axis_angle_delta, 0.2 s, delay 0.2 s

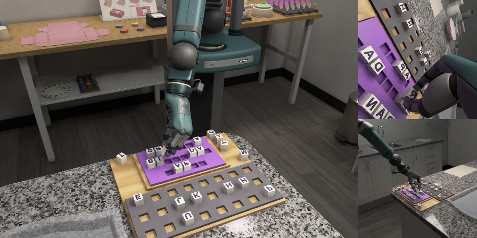R 541 -318 70, -7 -45 -89, 100 3 -9, 7, tips 16 31 124, 16 61 126, 7 43 69. Base. Camera 1143 -484 561, -80 26 -54, 31 95 0

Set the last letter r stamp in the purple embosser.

position: 3.8 -3.6 0.0; rotation: 0.67 0.20 -0.72 13.4; gripper: 0.0; thumb: 0.0 0.5 -0.1; index: 0.1 -0.5 -0.1; middle: 0.0 0.0 0.0
base: 0.0 0.0 0.0
